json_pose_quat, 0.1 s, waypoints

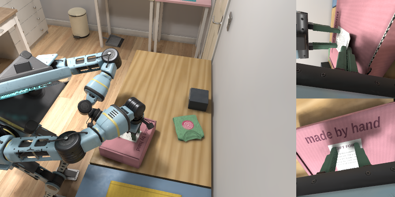R 610 34 867, 1 1 -100, -16 -99 -1, 40. L 523 45 868, 89 -15 -42, -42 7 -91, 0. Base. Camera 769 -618 1813, -11 69 -71, 98 20 4
{"right": {"position": [0.610, 0.034, 0.867], "rotation": [0.005, -0.997, 0.078, -0.005], "gripper": 0.040}, "left": {"position": [0.523, 0.045, 0.868], "rotation": [0.348, -0.545, 0.643, -0.410], "gripper": 0.000}, "base": [0.000, 0.000, 0.000]}

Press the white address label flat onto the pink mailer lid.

{"right": {"position": [0.610, 0.034, 0.864], "rotation": [0.004, -0.997, 0.074, -0.007]}, "left": {"position": [0.522, 0.045, 0.871], "gripper": 0.010}}
